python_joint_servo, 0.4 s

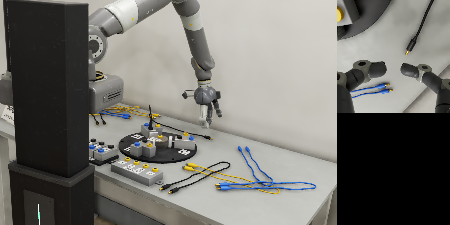R joints 28 56 12 90 -43 39 -10, 631 -242 77, 3 -15 -99, 99 10 2, 22, tips 0 -24 158, 30 124 157, 0 21 160, -30 125 157. Torso joints 876. Base. Camera -954 -729 636, 88 37 -30, 41 -91 6
arm.servo_j([0.490, 0.973, 0.207, 1.577, -0.745, 0.681, -0.183])
arm.gripper.move(0.022)
arm.move_thumb(0.000, -0.024, 0.158)
arm.move_index(0.030, 0.124, 0.157)
arm.move_middle(0.000, 0.021, 0.160)
arm.move_ring(-0.030, 0.125, 0.157)
torso.move(0.876)
base.move(0.000, 0.000, 0.000)

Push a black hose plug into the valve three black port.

arm.servo_j([0.254, 1.041, 0.033, 1.409, -0.718, 0.865, 0.184])
arm.move_index(0.030, 0.125, 0.157)
arm.move_middle(0.000, 0.022, 0.160)
arm.move_ring(-0.030, 0.125, 0.156)
